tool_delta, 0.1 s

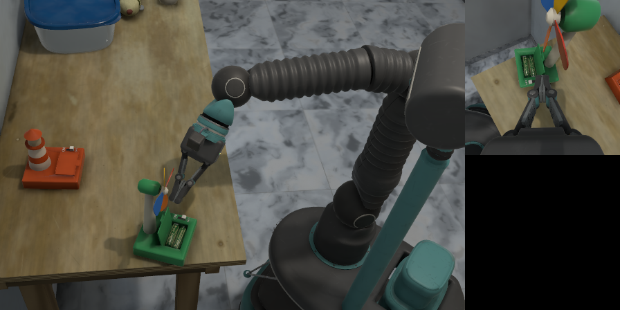R -28 789 632, -39 72 -57, -91 -19 37, 0. Camera 867, 7 72 69, 100 -10 0

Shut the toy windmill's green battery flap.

R494522504501502501500
